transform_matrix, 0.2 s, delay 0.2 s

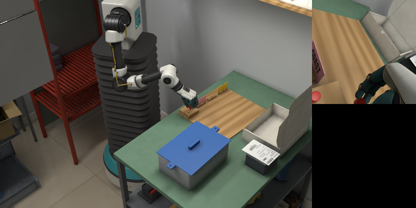R 454 -278 943, 6 -2 -100, 99 12 6, 10, tips 15 33 124, 24 58 125, 6 58 125, -10 40 60, -21 40 54. Base. Camera 865 -1920 2321, -27 73 -63, 95 31 -5
matrix: -0.122 0.991 0.060 0.454 0.992 0.123 -0.016 -0.278 -0.024 0.057 -0.998 0.943; gripper: 0.010; thumb: 0.015 0.033 0.124; index: 0.024 0.058 0.125; middle: 0.006 0.058 0.125; ring: -0.010 0.040 0.060; little: -0.021 0.040 0.054
base: 0.000 0.000 0.000

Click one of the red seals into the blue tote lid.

matrix: 0.045 0.953 0.301 0.492 0.996 -0.021 -0.083 -0.317 -0.073 0.303 -0.950 0.984; gripper: 0.000; thumb: 0.016 0.043 0.121; index: 0.023 0.052 0.123; middle: 0.006 0.054 0.123; ring: -0.010 0.041 0.057; little: -0.021 0.041 0.052
